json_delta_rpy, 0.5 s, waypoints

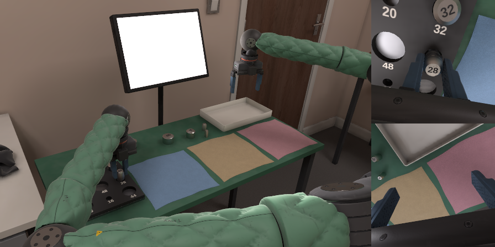R 893 30 202, 0 0 -100, 0 -100 0, 110. L 653 607 47, 0 0 -100, 26 -96 0, 27. Base. Camera -248 696 727, 83 -29 -48, -31 -95 4

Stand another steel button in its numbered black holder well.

{"right": {"position": {"x": -0.1, "y": -0.1, "z": 0.1}}, "left": {"position": {"x": 0.3, "y": 0.3, "z": -9.7}, "rotation": {"roll": -0.1, "pitch": 0.0, "yaw": 0.0}, "grip": 0.00}, "base": {"forward": 0.1, "left": 0.0, "turn_left": 0.0}}
